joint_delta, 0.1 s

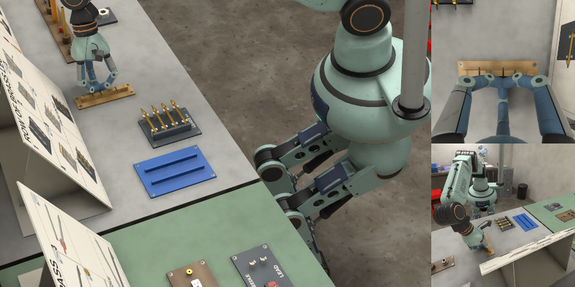R joints 8 53 50 22 77 -1, 614 -7 814, -10 36 -93, 96 -22 -19, 0, tips 0 -6 133, 6 3 132, -7 4 133. Torso joints 174. Camera 615 1378 2005, -15 -69 -71, -98 18 4

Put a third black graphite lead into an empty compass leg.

R501500498500502500500t500501498i497500498m504498497
